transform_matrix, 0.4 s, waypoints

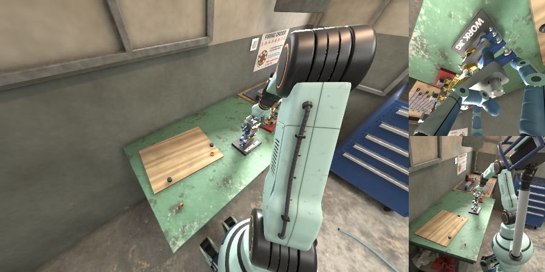R 334 -424 199, 23 -20 -95, 95 28 17, 102, tips 0 28 100, 65 37 147, -65 37 147. Base. Head -37 47. Camera 38 162 709, 55 -42 -73, -61 -80 0
matrix: -0.232 0.946 0.227 0.334 0.940 0.277 -0.196 -0.424 -0.249 0.168 -0.954 0.199; gripper: 0.102; thumb: 0.000 0.028 0.100; index: 0.065 0.037 0.147; middle: -0.065 0.037 0.147
base: 0.000 0.000 0.000
head: -0.652 0.815

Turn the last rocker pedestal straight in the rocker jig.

matrix: -0.231 0.946 0.226 0.335 0.941 0.276 -0.197 -0.424 -0.249 0.168 -0.954 0.202; gripper: 0.101; thumb: 0.000 0.027 0.097; index: 0.064 0.037 0.147; middle: -0.065 0.038 0.147
